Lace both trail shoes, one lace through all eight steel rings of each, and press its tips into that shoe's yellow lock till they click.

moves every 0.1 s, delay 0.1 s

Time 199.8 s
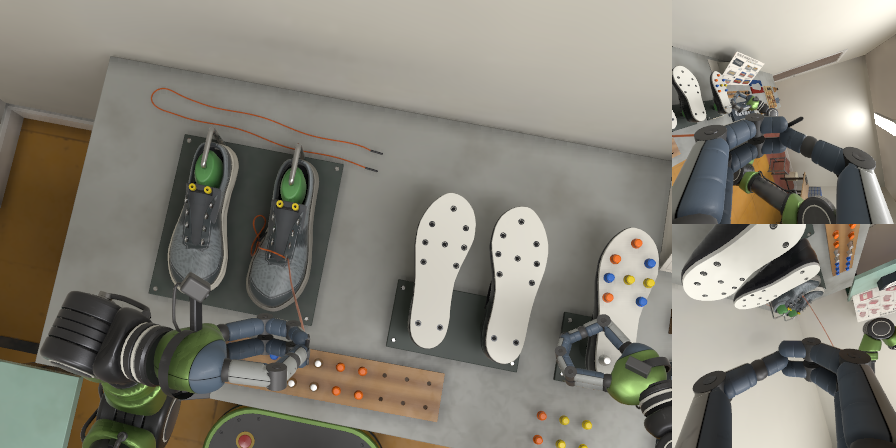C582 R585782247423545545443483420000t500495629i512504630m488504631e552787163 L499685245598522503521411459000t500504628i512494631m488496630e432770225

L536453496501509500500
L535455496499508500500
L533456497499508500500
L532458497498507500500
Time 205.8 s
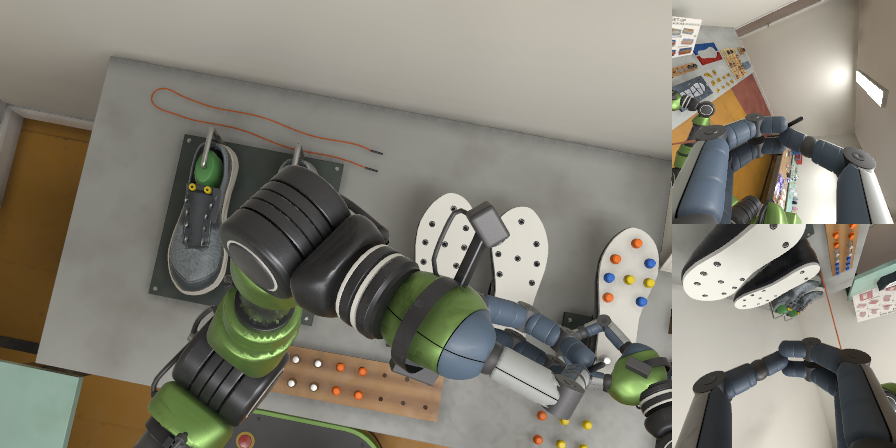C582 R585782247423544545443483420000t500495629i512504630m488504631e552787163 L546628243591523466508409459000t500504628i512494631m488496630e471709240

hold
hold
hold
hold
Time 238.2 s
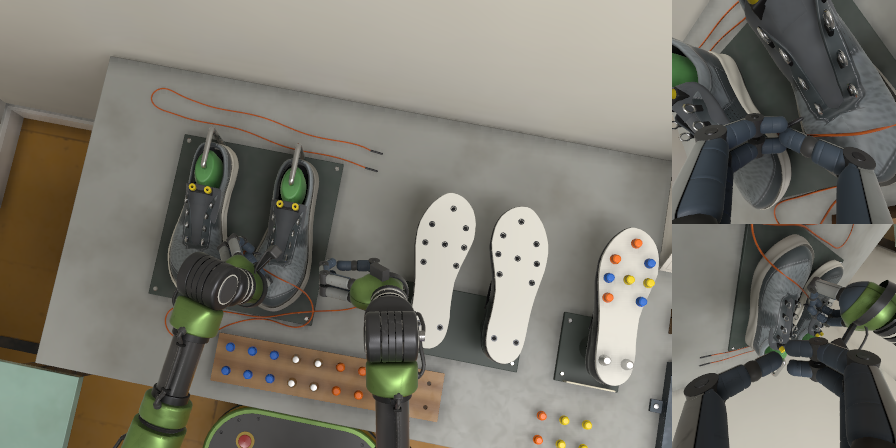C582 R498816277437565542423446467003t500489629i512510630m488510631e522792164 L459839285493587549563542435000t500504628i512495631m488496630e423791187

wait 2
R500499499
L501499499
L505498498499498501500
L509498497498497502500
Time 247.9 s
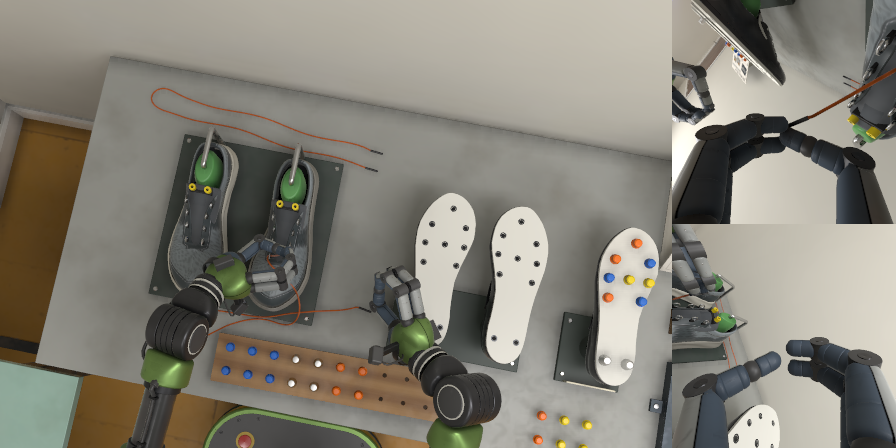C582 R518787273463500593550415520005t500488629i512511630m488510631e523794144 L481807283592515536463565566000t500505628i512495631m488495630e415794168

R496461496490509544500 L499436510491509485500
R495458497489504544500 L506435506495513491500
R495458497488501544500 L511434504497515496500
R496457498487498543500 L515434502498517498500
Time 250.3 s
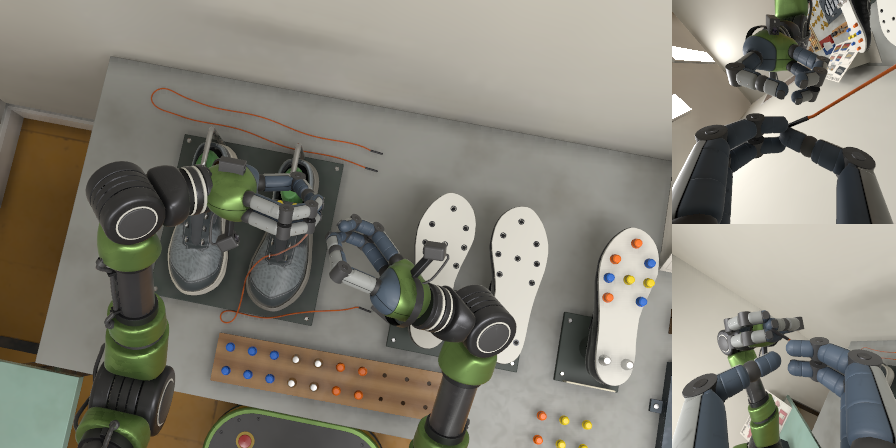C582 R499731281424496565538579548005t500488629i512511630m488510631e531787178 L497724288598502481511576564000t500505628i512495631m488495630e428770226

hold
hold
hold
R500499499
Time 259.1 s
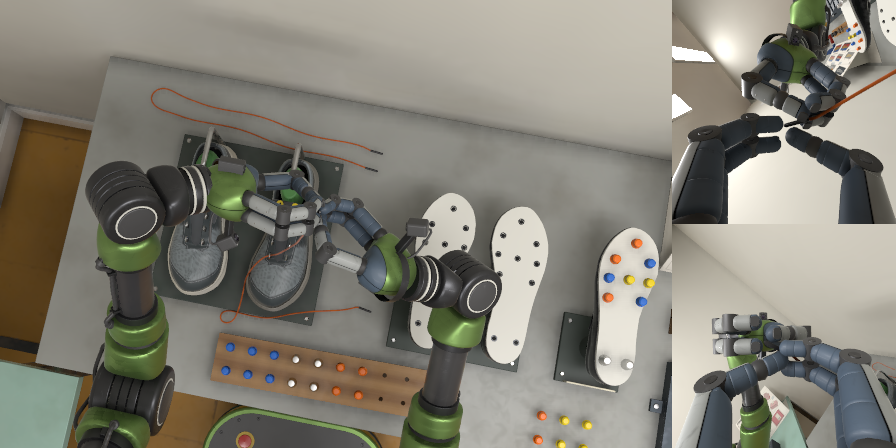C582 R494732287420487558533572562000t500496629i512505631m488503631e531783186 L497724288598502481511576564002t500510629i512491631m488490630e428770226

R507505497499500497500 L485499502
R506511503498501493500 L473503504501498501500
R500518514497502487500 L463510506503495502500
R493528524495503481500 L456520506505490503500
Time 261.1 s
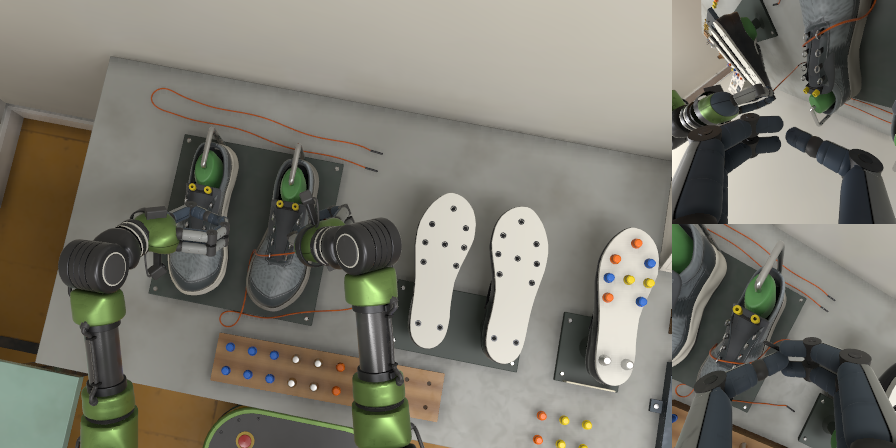C582 R494820293505592539590479538000t500496629i512505631m488503631e517780193 L454807293587546518453564561003t500510629i512491631m488490630e414791189

R489543471495498479500 L491536499499497507500
R485536483497499487500 L494524500499498505500
R484529493 L497513499
R487519498500500497500 L499505499500499501500
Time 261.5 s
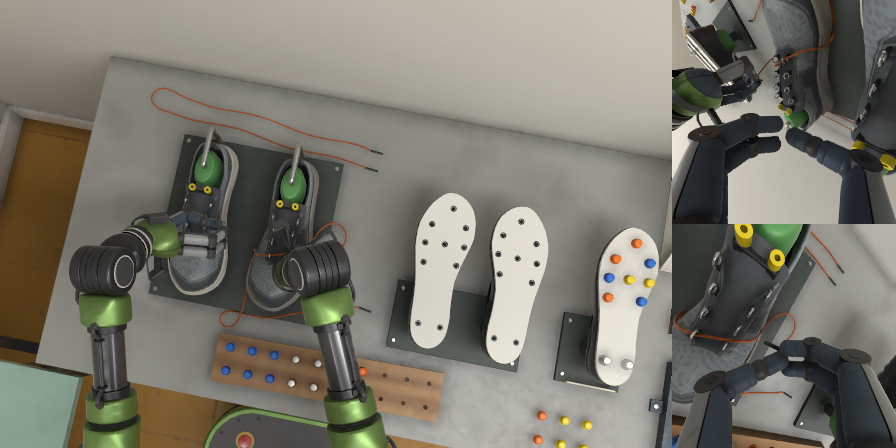C582 R490834285523591535584463541000t500496629i512505631m488503631e512782189 L451817293583552519448562558003t500510629i512491631m488490630e415791187

R493510500
R497503499
hold
hold
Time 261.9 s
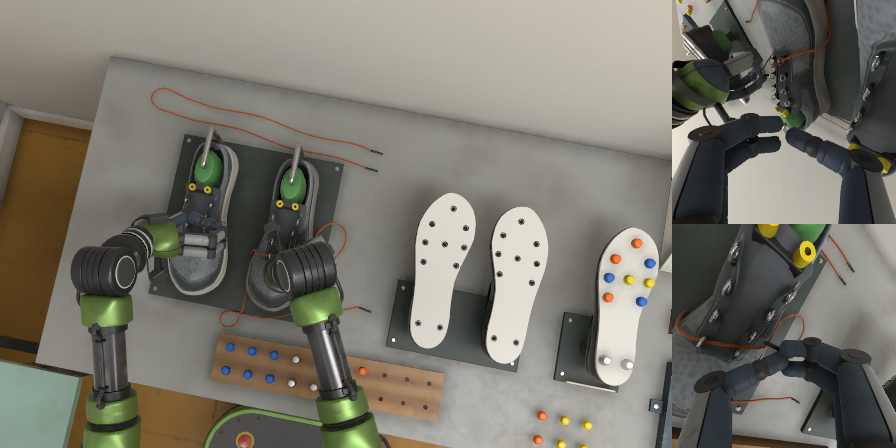C582 R488836285524590536583462540000t500496629i512505631m488503631e511782189 L451817293583552520447562558003t500510629i512491631m488490630e415791186

hold
hold
R501499499 L501499500
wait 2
R501499499 L501499499
hold
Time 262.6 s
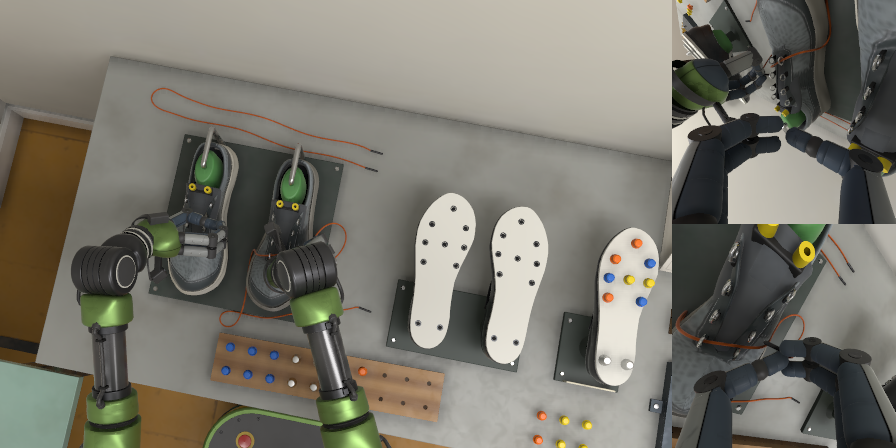C582 R488836285524590536583462540000t500496629i512505631m488503631e511782189 L451817294583552520447562558003t500510629i512491631m488490630e415791187

hold
R499498499494503499500
R498497499488507498500
R495497500489507498500
R493498500493504499500
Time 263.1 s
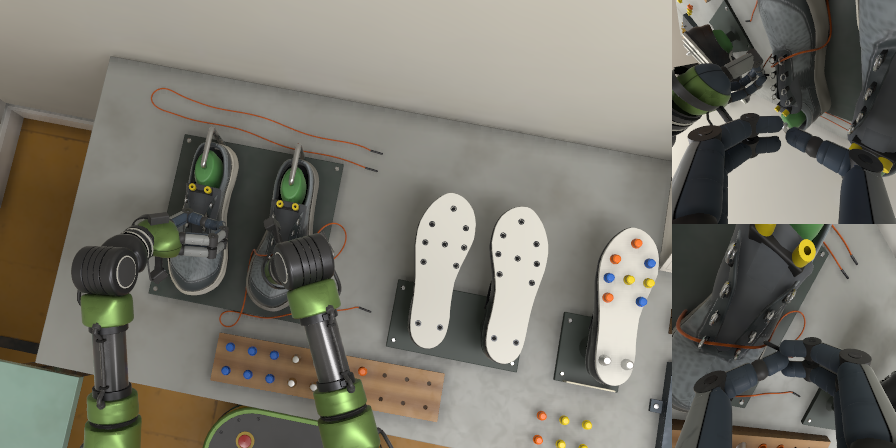C582 R487836285527593525585464539000t500496629i512505631m488503631e510778194 L451817294583552520447562558003t500510629i512491631m488490630e415791187

R492499500
R493499500
hold
R498499499
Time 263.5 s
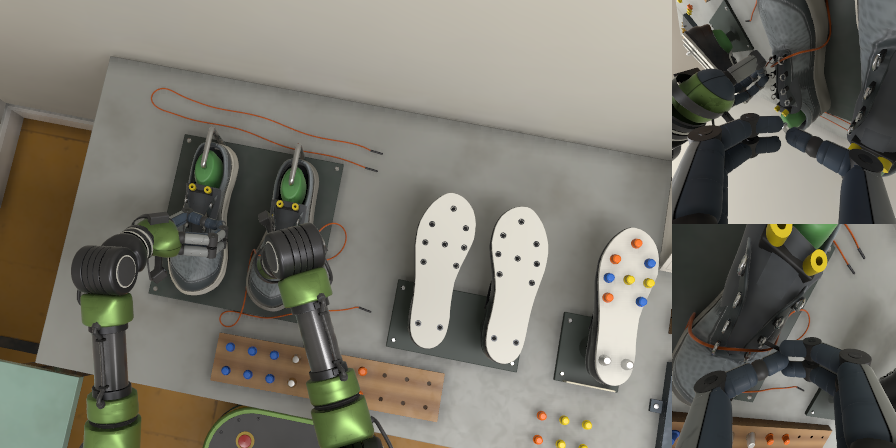C582 R485836285528593523585465539000t500496629i512505631m488503631e508777196 L451817294583552520447562558003t500510629i512491631m488490630e415791187

hold
hold
hold
R499500499503499506500
R498501500505499512500
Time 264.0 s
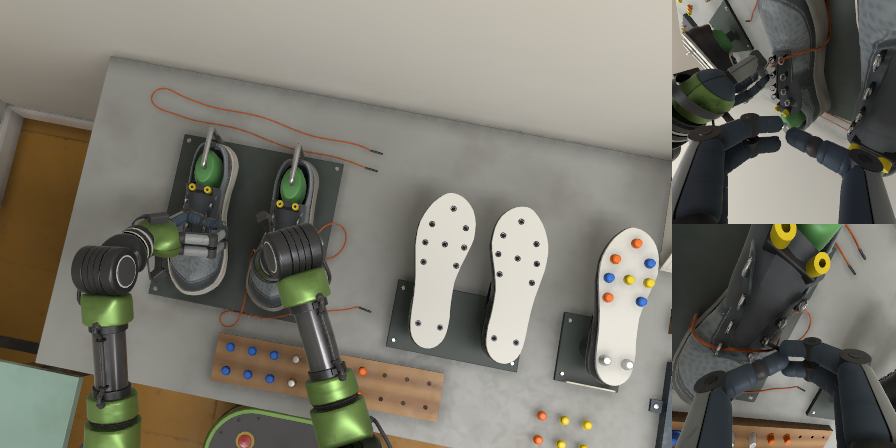C582 R484836286527593523585465539000t500496629i512505631m488503631e508777196 L451817294583552520447562558003t500510629i512491631m488490630e415791187

R497503500507498517500
R497503500508498519500
R496502500509498520500
R496501500509499519500
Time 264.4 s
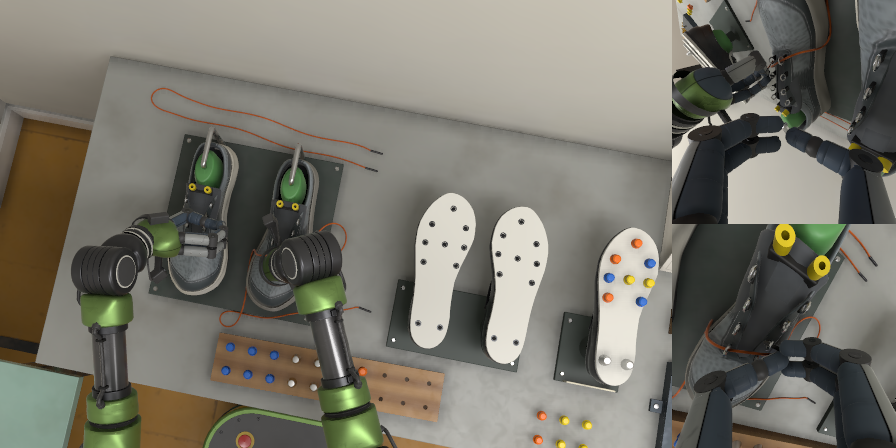C582 R483837286508595531590479539000t500496629i512505631m488503631e513781190 L451817294583552520447562558003t500510629i512491631m488490630e415791187

R497500499506499513500
hold
Rt500501499i500498498m500499499
Rt500497500i500502499m500503500
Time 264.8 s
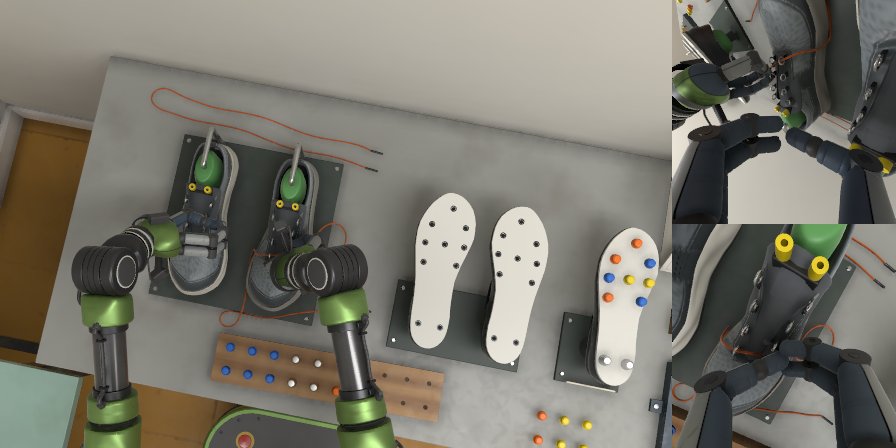C582 R481837286495593537592490539000t500496629i512505631m488503631e516783187 L451817294583552520447562558003t500510629i512491631m488490630e415791187

Rt500494500i500504499m500506500
Rt500493501i500505499
Rt500493501i500504500
Rt500494502i500502500
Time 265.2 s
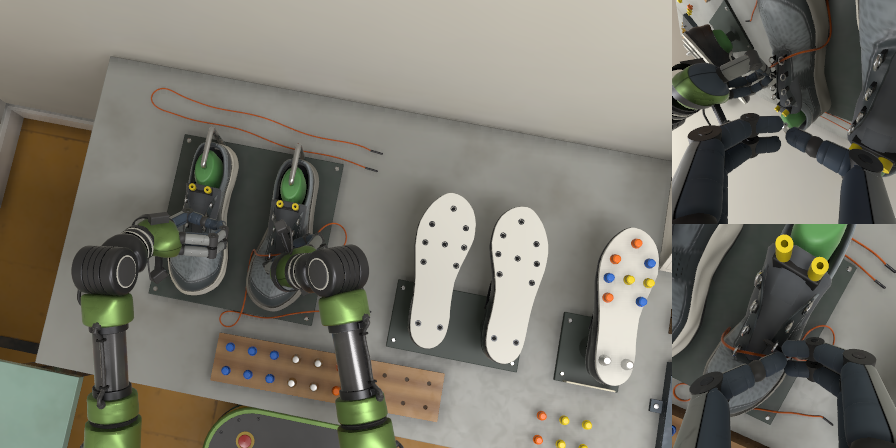C582 R481837286494593537592490539000t500492628i512508630m488508631e516783187 L451817294583552520447562558003t500510629i512491631m488490630e415791187

Rt500494502
hold
Rt500496502
R499498500t500497502
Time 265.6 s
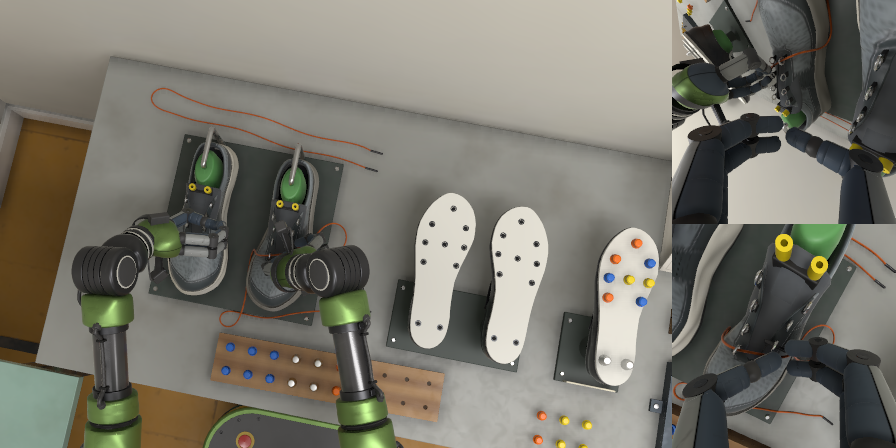C582 R481837286494593537592490539005t500488629i512510630m488509631e516783187 L451817294583552520447562558003t500510629i512491631m488490630e415791187

R500490496501500499500t500499502
R501482493504498498500
R500482491514489492500t500501501
R499487491524480484500t500503499
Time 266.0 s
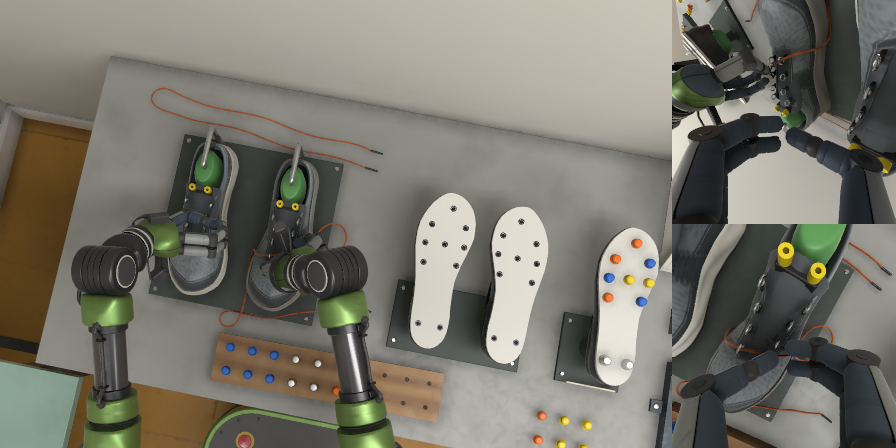C582 R481834285495592539591488540006t500486631i512510630m488509631e516785184 L451817294583552520447562558003t500510629i512491631m488490630e415791187

R498494493530472478500
R498497495532469474500
R498500497530467472500
R498501498528466470500
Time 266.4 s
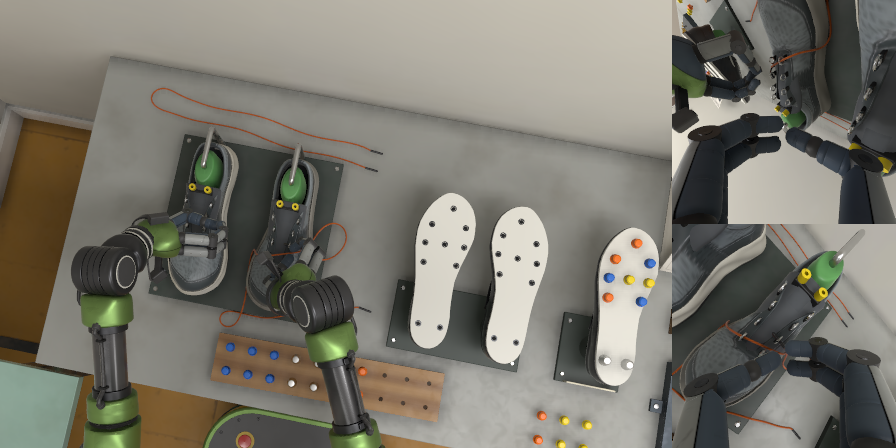C582 R481831284499574567567451555004t500489630i512510630m488509631e516789171 L451817293583552520447562558003t500510629i512491631m488490630e415791187

R499500499525466469500
R499500498523465467500
R499500498520465466500
R499500499518465465500
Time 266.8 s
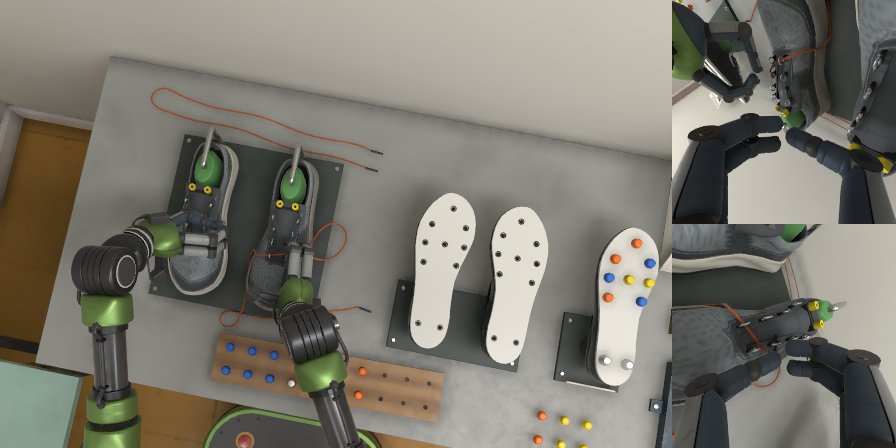C582 R480831284490552585519417553004t500489630i512510630m488509631e517791164 L451817294583552520447562558003t500510629i512491631m488490630e415791187

R499499500516465464500
R499499500515465463500
R499499500513466462500
R499499499512467461500
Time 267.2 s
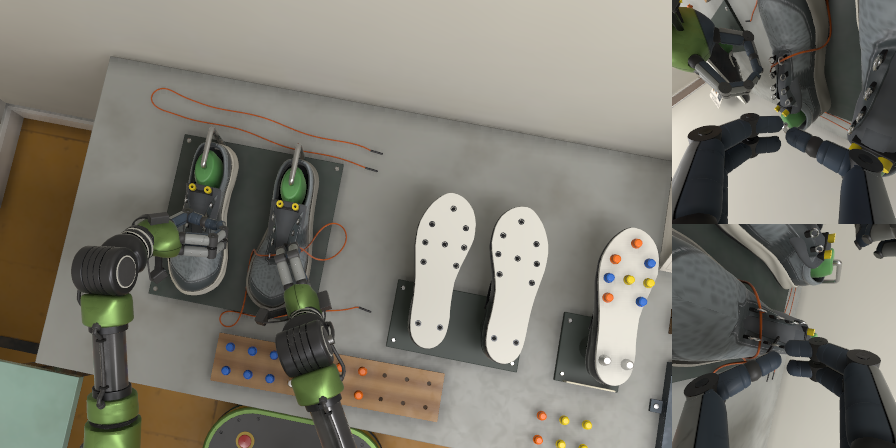C582 R479831285473543586463413532004t500489630i512510630m488509631e517792160 L451817294583552520447562558003t500510629i512491631m488490630e415791187

R499498500510467460500
R499497500509468459500
R498497501507469458500
R498497501506469457500
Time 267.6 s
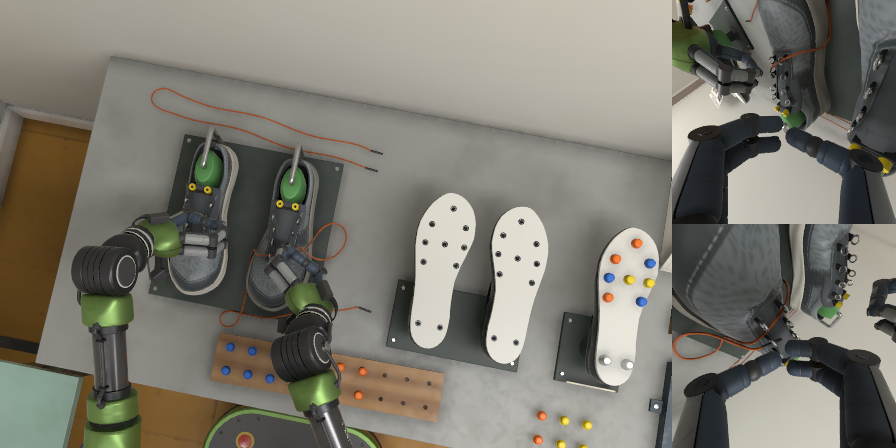C582 R479830285461548579421439498004t500489630i512510630m488509631e517792160 L451817294583552520447562558003t500510629i512491631m488490630e415791187

R497497501505470457500
R498498501504472457500
R497501502503477462500
R496503504502482469500
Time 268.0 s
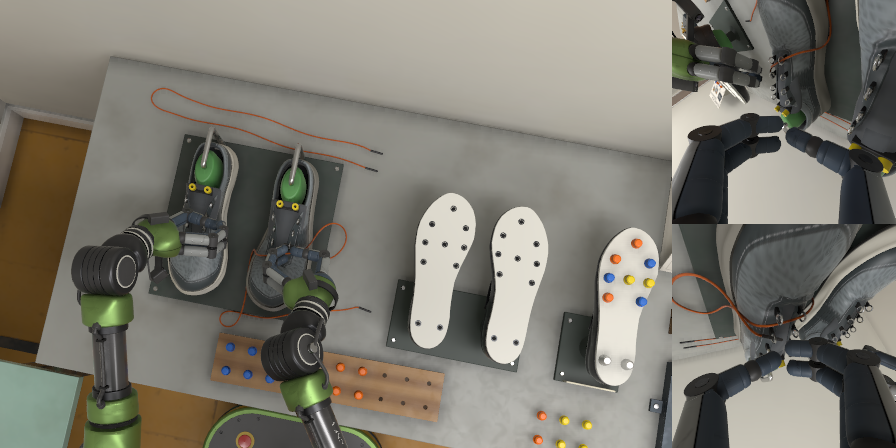C582 R478830285464563569408486464004t500489630i512510630m488509631e516792161 L451817294583552520447562558003t500510629i512491631m488490630e415791187

R497503504501489481500
hold
hold
hold
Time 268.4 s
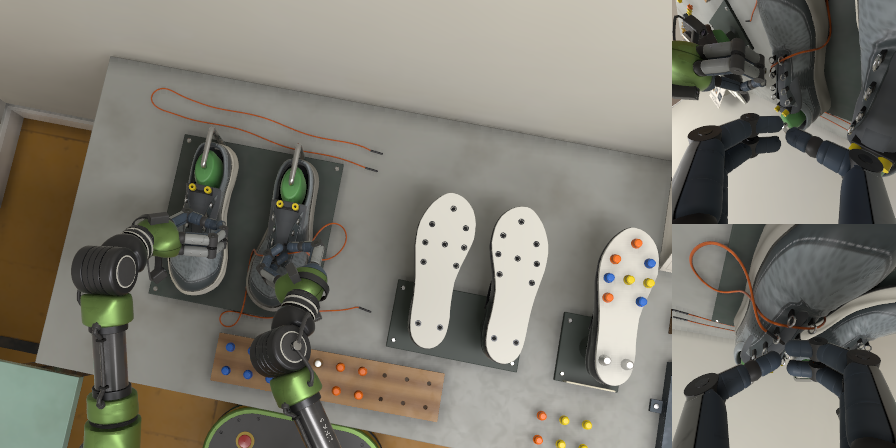C582 R477831287470569565412506452004t500489630i512510630m488509631e514791163 L451817294583552520447562558003t500510629i512491631m488490630e415791187

R503493492
R506487486500502504500
R508487485499510517500
R508492489497518531500
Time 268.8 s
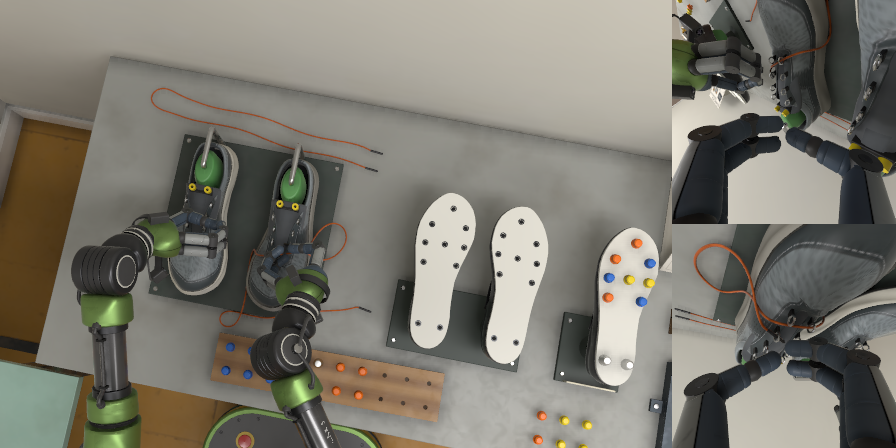C582 R478829284469569566412504454004t500489630i512510630m488509631e516792160 L451817294583552520447562558003t500510629i512491631m488490630e415791187

R507498494495524540500
R505502497494527543500
R503504498493529543500
R503504498491530542500
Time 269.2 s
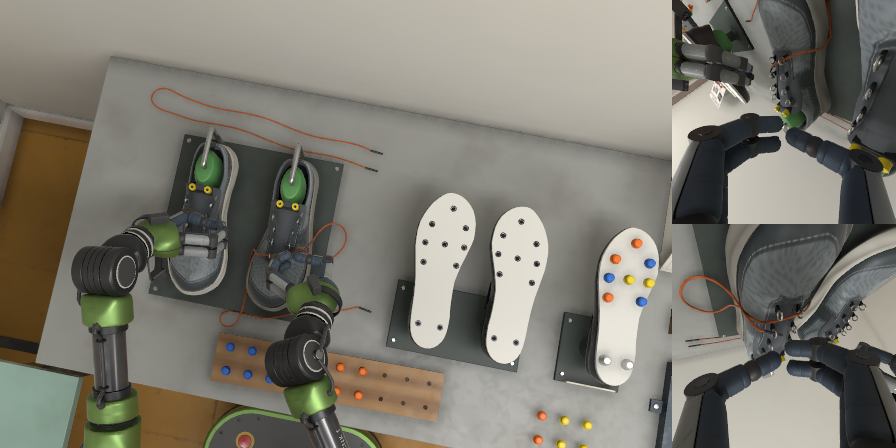C582 R480828282459556572410460480004t500489630i512510630m488509631e518793158 L451817294583552520447562558003t500510629i512491631m488490630e415791187

R503504498490531541500
R503504499489531541500
R503504499487532540500
R503503499485532539500
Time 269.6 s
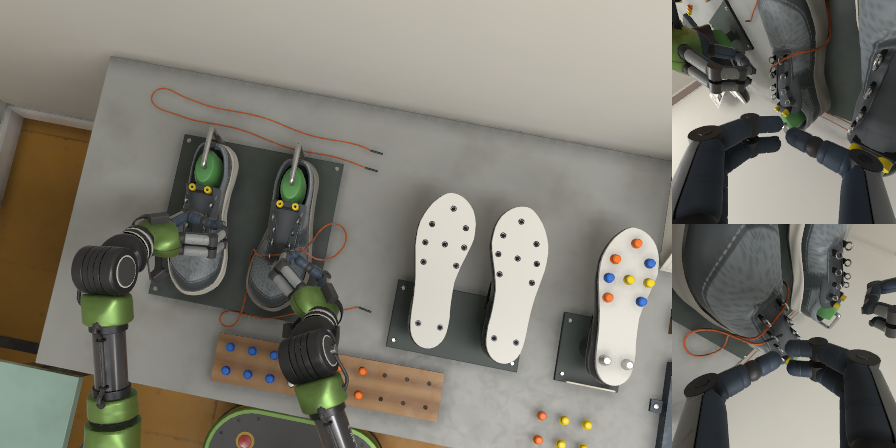C582 R480829282463546581440422517004t500489630i512510630m488509631e518792159 L451817294583552520447562558003t500510629i512491631m488490630e415791187

R503503499483533537500
R502503499482533536500
R502502500480533535500
R502502500478533534500
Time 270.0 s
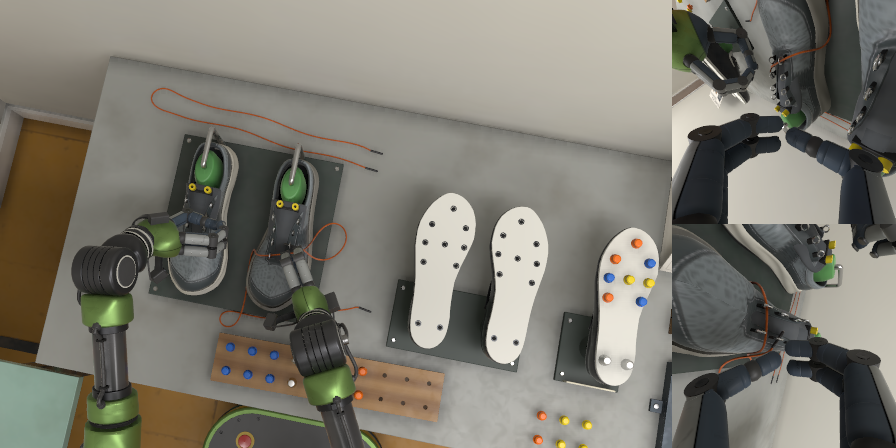C582 R482831282475549583491413548004t500489630i512510630m488509631e518792162 L451817294583552520447562558003t500510629i512491631m488490630e415791187

R502502500476532533500
R503502501474532532500
R503502501471531531500
R503502502469529529500
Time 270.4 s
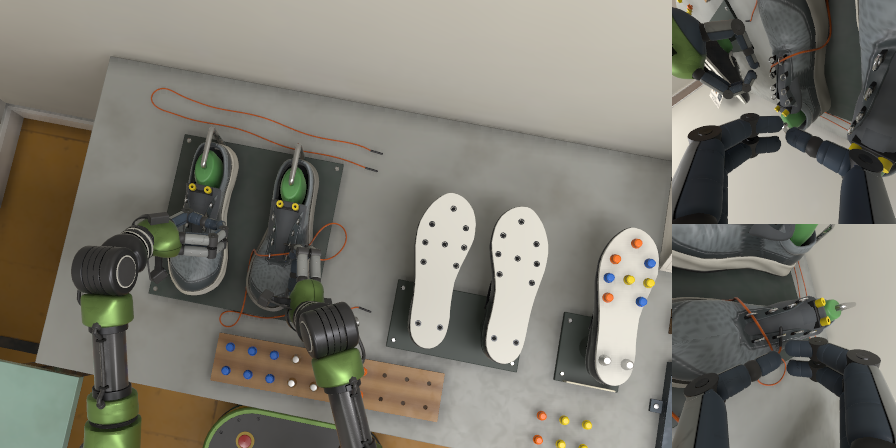C582 R482832283484565575544437564004t500489630i512510630m488509631e518790169 L451817294583552520447562558003t500510629i512491631m488490630e415791187

R502504503472524524500
R502507504476519518500
R500509505485511511500
R499510506
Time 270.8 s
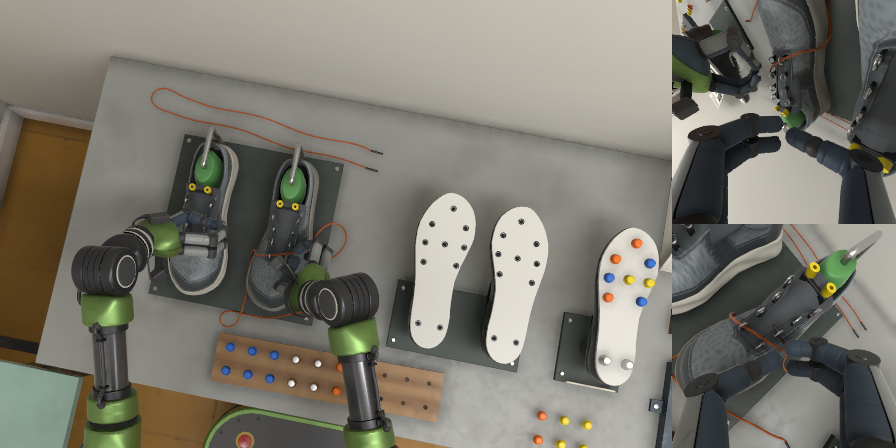C582 R483835284483582555574474562004t500489630i512510630m488509631e518787179 L451817294583552520447562558003t500510629i512491631m488490630e415791187

R499510506
R499509505
R499506503
Rt500505499i500496500m500496500
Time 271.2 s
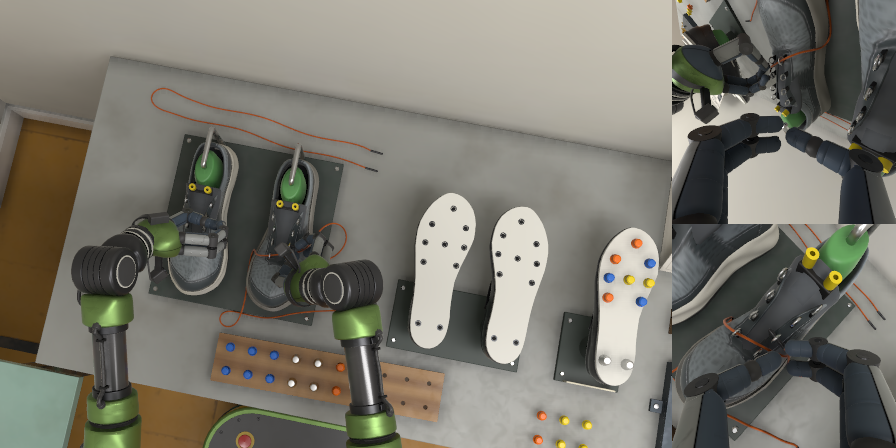C582 R482838286482583552576479561003t500489630i512510630m488509631e518786182 L451817294583552520447562558003t500510629i512491631m488490630e415791187

Rt500505500i500495500m500495500
Rm500495500
Rt500504501i500501500m500495500
Rt500504501m500495500
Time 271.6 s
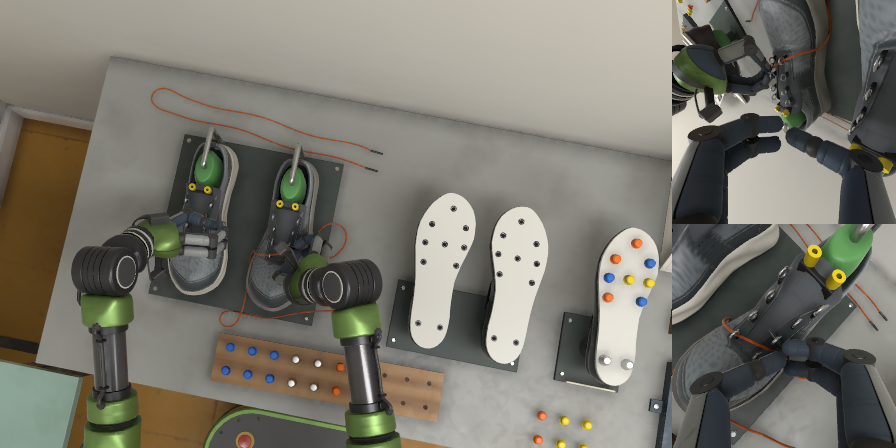C582 R482839286482583552576479561000t500494629i512507631m488505631e518786182 L451817294583552520447562558003t500510629i512491631m488490630e415791187

Rt500504501
Rt500501499i500496499m500498498
Rt500503497i500493498m500496497
Rt500503497m500495497
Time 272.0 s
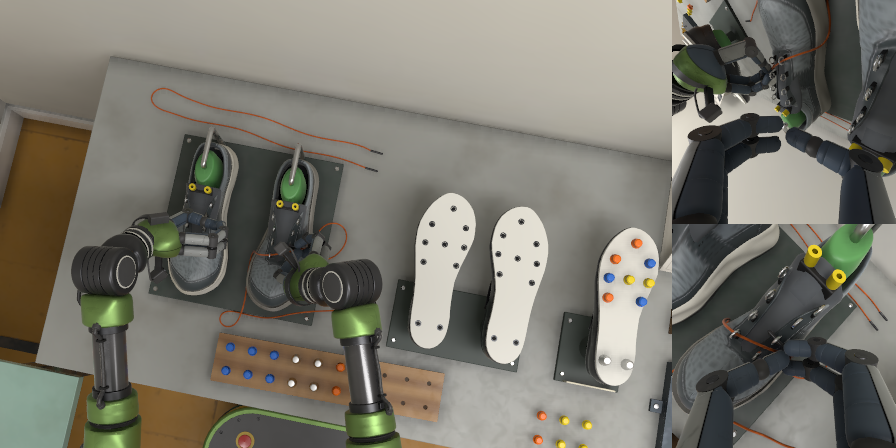C582 R482838286482583552576478561000t500496630i512507631m488504632e518786182 L451817293583552520447562558003t500510629i512491631m488490630e415791187

hold
Rm500496498
R499499499499501500500
R499499499496505499500
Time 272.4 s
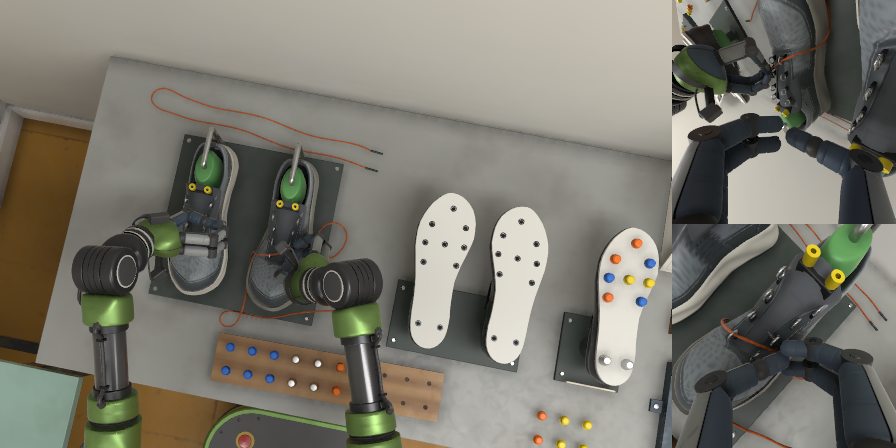C582 R482839286482583552576478561000t500497629i512506631m488503631e518786182 L451817294583552520447562558003t500510629i512491631m488490630e415791187

R498498499493510498500
R498497499491513498500
R497496499490514498500
R497495499490514498500
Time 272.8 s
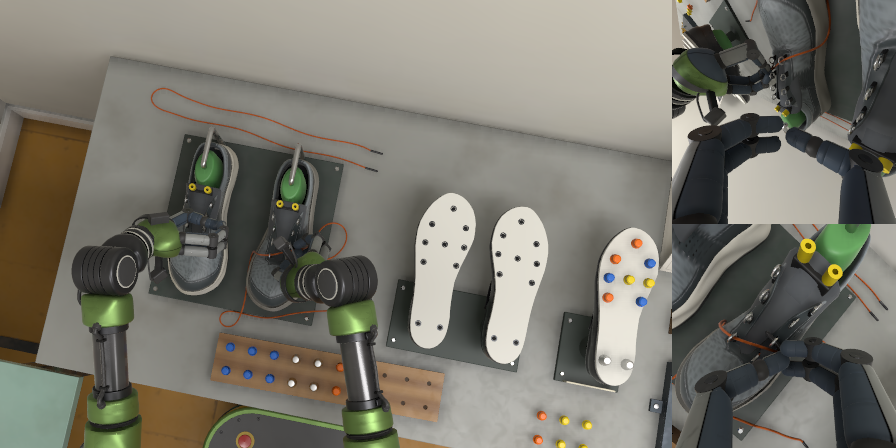C582 R482838286489588547582482554000t500497629i512505631m488503631e517785184 L451817294583552520447562558003t500510629i512491631m488490630e415791187

R497495499491513498500
R497497500494509502500
R497498500498504506500t500501500i500498499m500497499
hold
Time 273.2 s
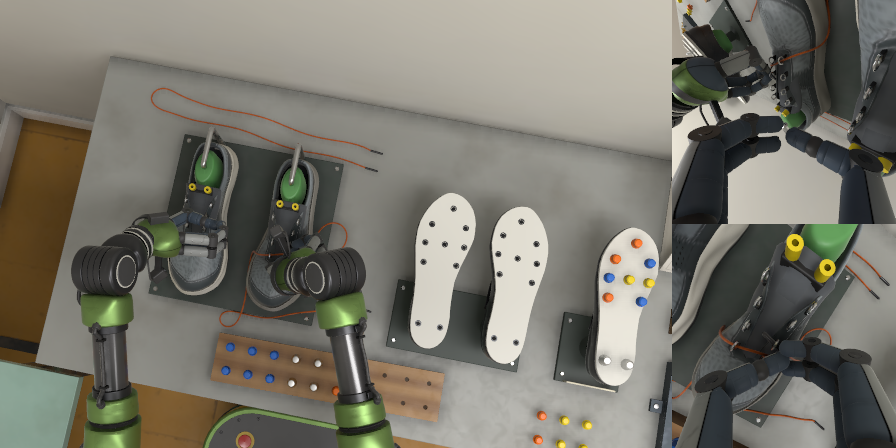C582 R481837286495592539589486544000t500497629i512504631m488503631e516783187 L451817294583552520447562558003t500510629i512491631m488490630e415791187

R499499499501500504500
Rt500499500i500500499m500499499
Rt500496500i500503499m500503499
Rt500493500i500505499m500506499
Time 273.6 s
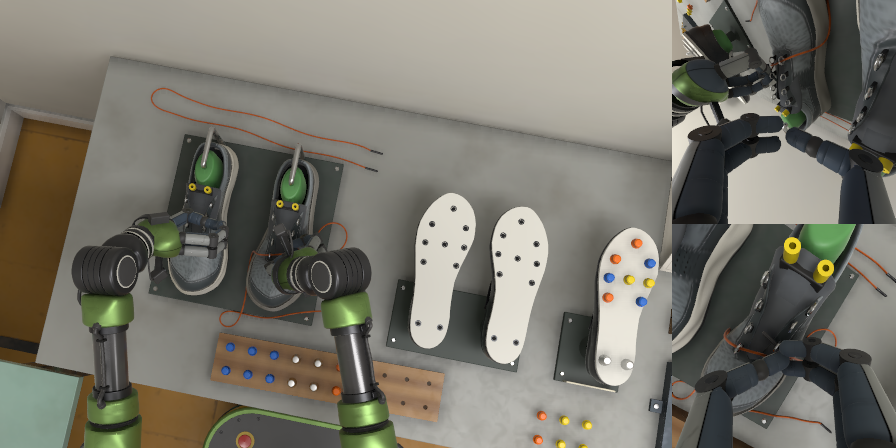C582 R481837286491591540590490543000t500496629i512505631m488504632e516784186 L451817294583552520447562558003t500510629i512491631m488490630e415791187

R500499499
Rt500494502
Rt500495502
hold
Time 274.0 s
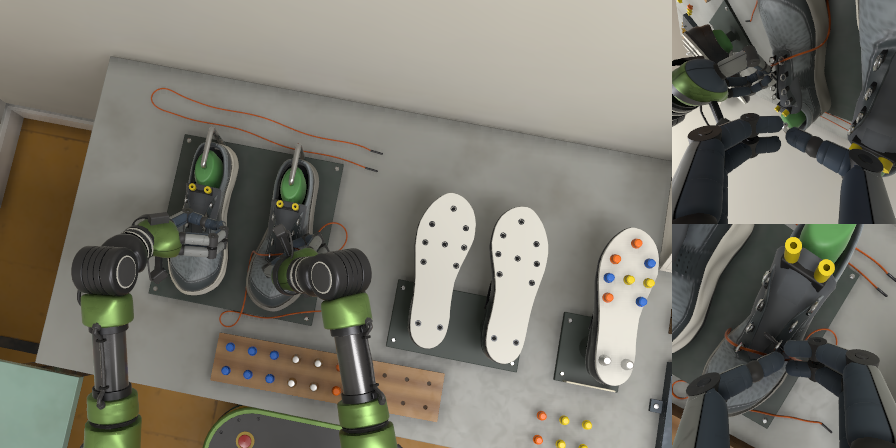C582 R481837286491591540590490543002t500490629i512509630m488509631e516784186 L451817294583552520447562558003t500510629i512491631m488490630e415791187

R500498499t500497501
R501491496501500499500
R501483492503498498500
R501482490513490491500t500501500
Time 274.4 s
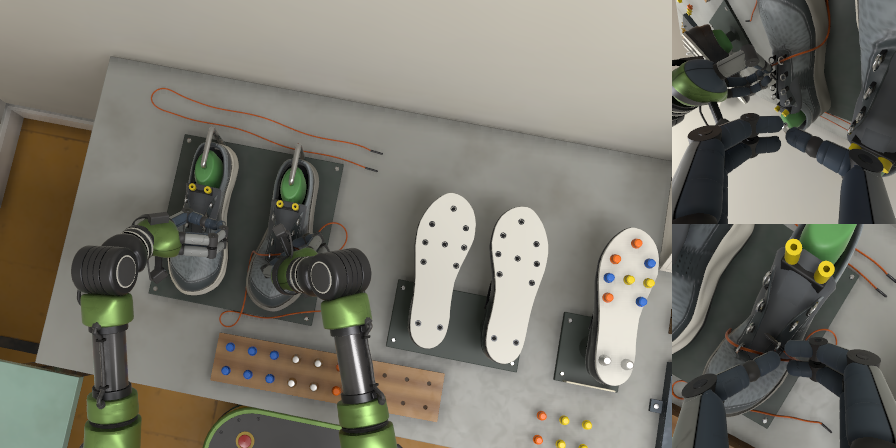C582 R481836286491591540590489543005t500487630i512509630m488509631e516784185 L451817294583552520447562558003t500510629i512491631m488490630e415791187

R500486491523481484500t500502500
R498493493530473477500
R498497496532470474500
R498500497530468472500
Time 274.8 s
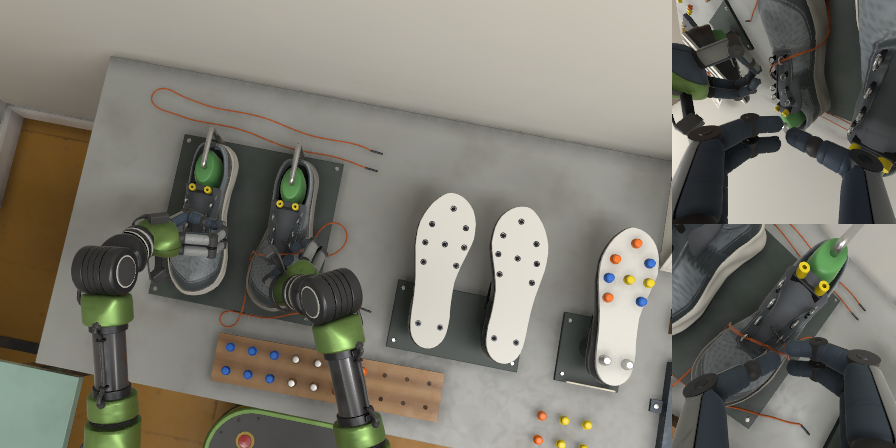C582 R481831284496579562574461555004t500489630i512510630m488509631e516789174 L451817294583552520447562558003t500510629i512491631m488490630e415791187

R498500498528467470500
R498500498525467468500
R498500499523466467500
R499500499520466466500
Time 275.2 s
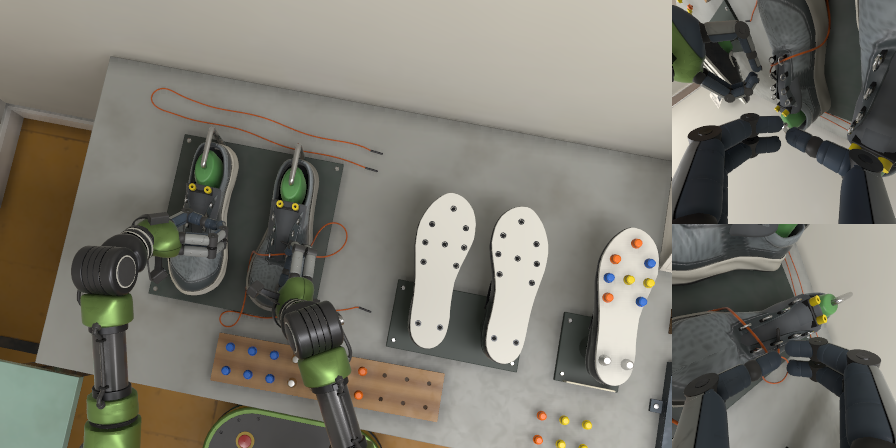C582 R480831284491556582530423556004t500489630i512510630m488509631e517791165 L451817294583552520447562558003t500510629i512491631m488490630e415791187

R499499499518466465500
R499499499516466464500
R499499500515466463500
R499499500513467462500
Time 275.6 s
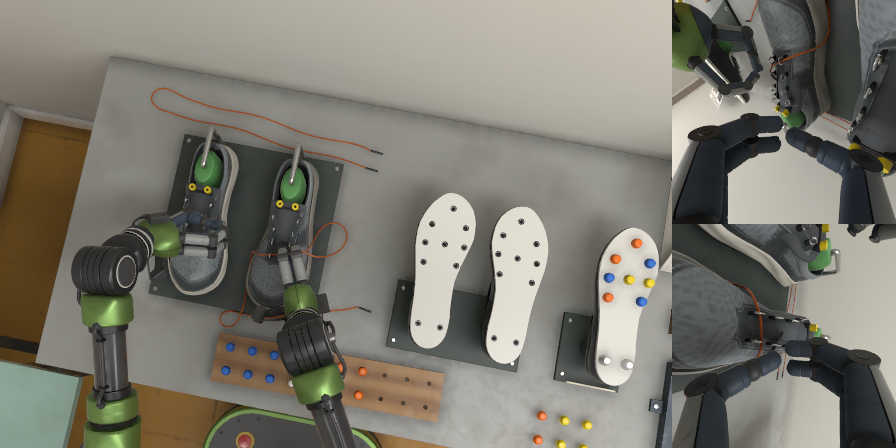C582 R479831284476544587474411538004t500489630i512510630m488509631e517792161 L451817294583552520447562558003t500510629i512491631m488490630e415791187

R499499500511468461500
R499498500510468461500
R499497500508469460500
R498497500507469459500
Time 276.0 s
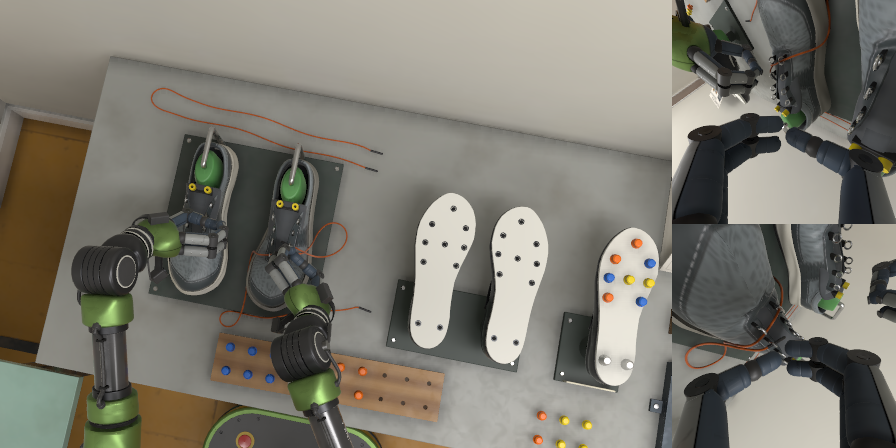C582 R479831284463546581428431507004t500489630i512510630m488509631e517792160 L451817294583552520447562558003t500510629i512491631m488490630e415791187

R497497501506470458500
R497497501505471457500
R498498501504473457500
R497500503503477462500
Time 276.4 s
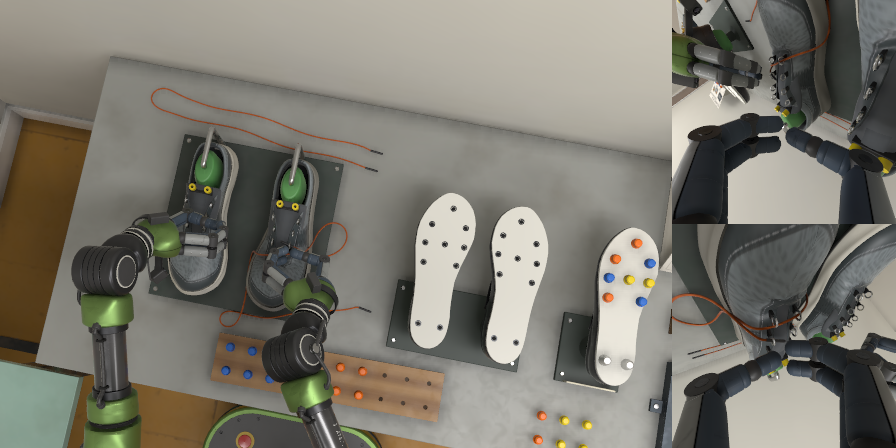C582 R478830285462559571407475472004t500489630i512510630m488509631e516792161 L451817294583552520447562558003t500510629i512491631m488490630e415791187

R496503504502482470500
R497503504501489481500
hold
hold
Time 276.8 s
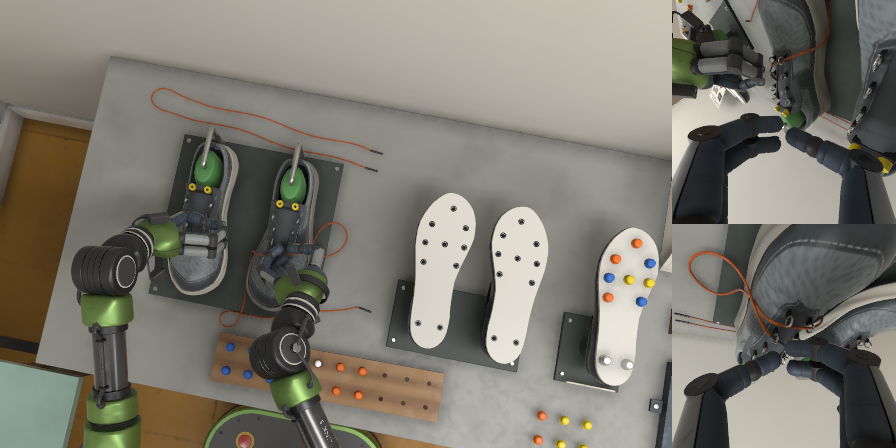C582 R477831286471569566412507453004t500489630i512510630m488509631e514791163 L451817294583552520447562558003t500510629i512491631m488490630e415791187

hold
hold
R499503502497507501500
R498506506493512502500
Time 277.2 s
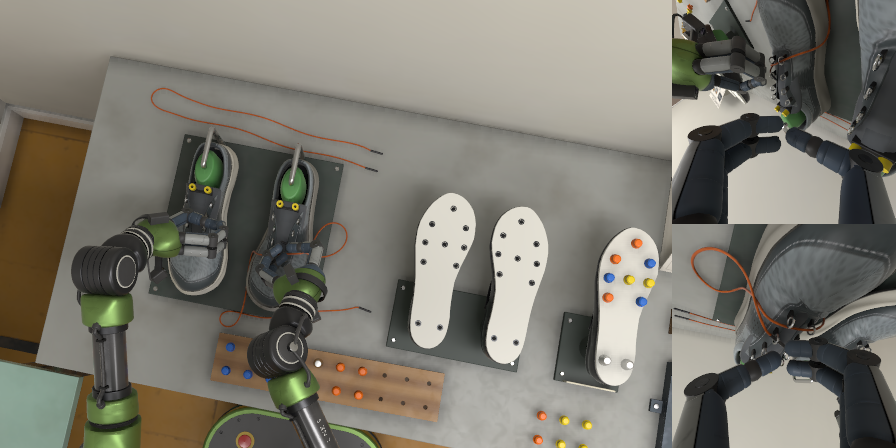C582 R477832286472570566411507454004t500489630i512510630m488509631e514791164 L451817294583552520447562558003t500510629i512491631m488490630e415791187

R496508509493513502500
R497508509495509501500
R498506505
hold
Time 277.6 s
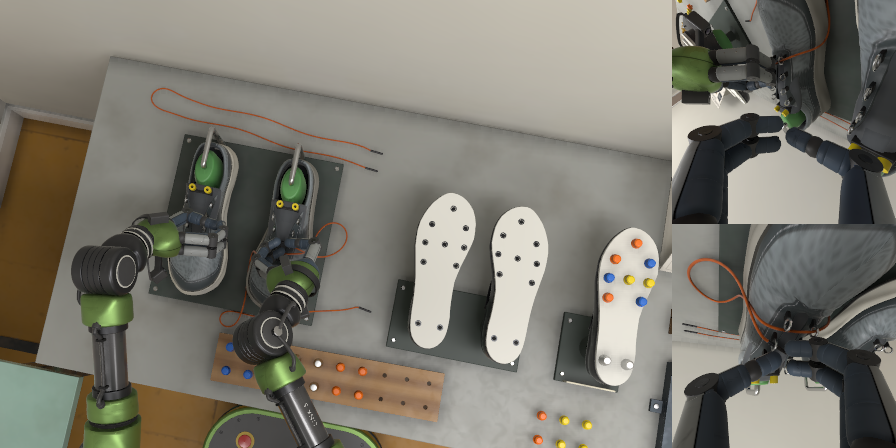C582 R475834290479574564406503465003t500489630i512510630m488509631e510789170 L451817294583552520447562558003t500510629i512491631m488490630e415791187

Rt500500499
Rt500500499
Rt500504500i500496500m500496500
Rm500495500
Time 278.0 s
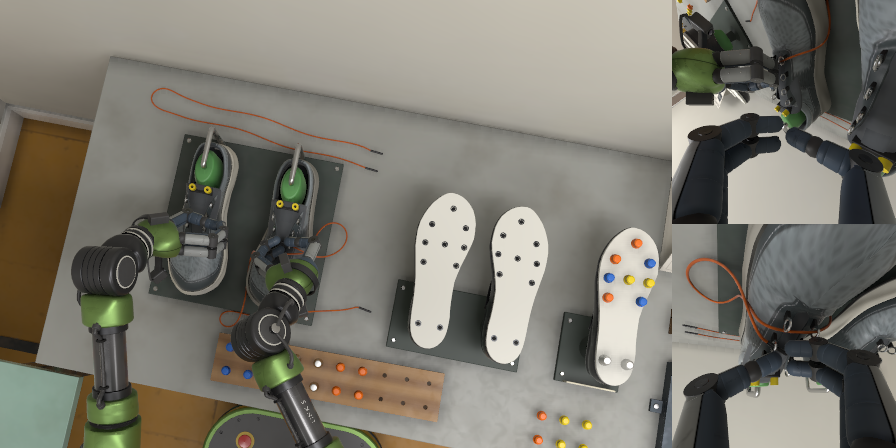C582 R475834290479574564406503465002t500490629i512509630m488509631e510789171 L451817294583552520447562558003t500510629i512491631m488490630e415791187

Rt500504501i500496501m500495500
R500501498t500501500i500499500m500499499
Rt500502499i500498499m500498499
Rt500504498i500497498m500497498
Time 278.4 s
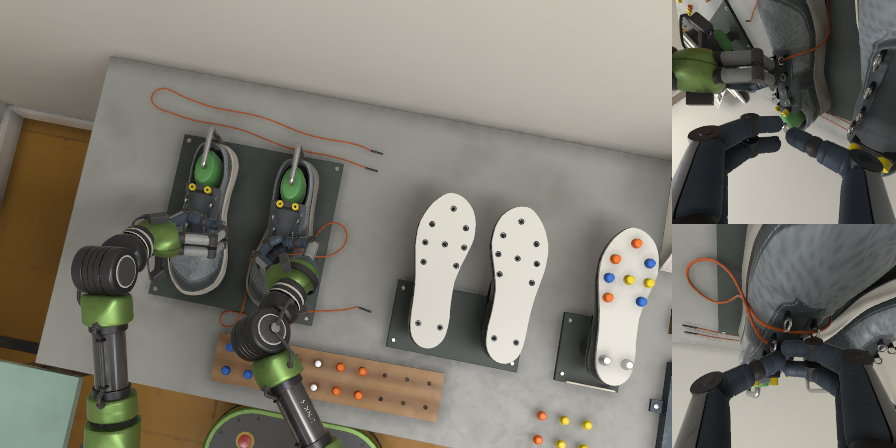C582 R475834290479574564406503465000t500493629i512506630m488505630e510789171 L451817294583552520447562558003t500510629i512491631m488490630e415791187

hold
hold
hold
R497499498502490499500 L492494500494491489500t500501500i500499500m500499500
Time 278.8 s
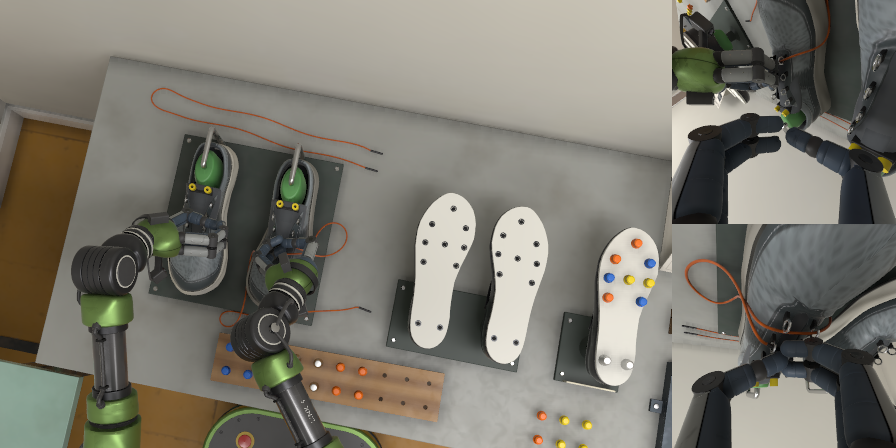C582 R475835290479574564406503465000t500495628i512506630m488504630e510789171 L451817294583552520447562558003t500510629i512491631m488490630e415791187

R493498496504482499500 L484488501488483478500
R487493495505481503500 L477484502483476469500
R483488494505487509500 L477482502482475467500
R484484496505494518500t500502499 L477482502481474467500
